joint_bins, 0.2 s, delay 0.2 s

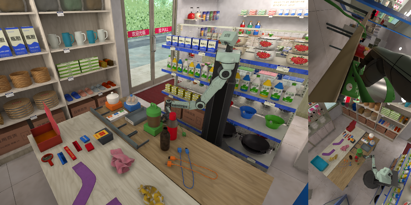R joints 80 21 70 -98 93 15, 420 -493 41, 88 -40 -26, 44 89 11, 10, tips 18 37 148, 20 77 150, 8 54 75, -14 52 68. Torso joints 569. Base. Camera 1729 -18 1043, -80 -34 -49, -39 92 -1

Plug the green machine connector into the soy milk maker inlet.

127 128 132 122 128 136 0 128 128 128 128 128 128 128 128 128 128 128 128 128 128 128 128
